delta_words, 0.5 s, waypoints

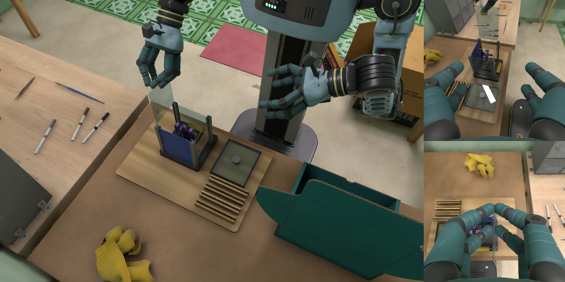R -154 577 545, -31 74 -59, -89 0 46, 0, tips 18 -6 130, 19 7 130, -19 7 130, -19 -9 131. L 122 584 507, -85 47 23, 27 0 96, 83, tips 19 50 131, 19 -50 131, -19 -50 131, -19 50 131. Base. Camera 870, -3 84 54, 100 3 0

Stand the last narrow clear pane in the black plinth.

R down 80 away 1 ccw 1 open 1t500502499i500497499m500496498r500503498 L right 0 open 1t500500500i500499500m500499500r500501500 B500500500
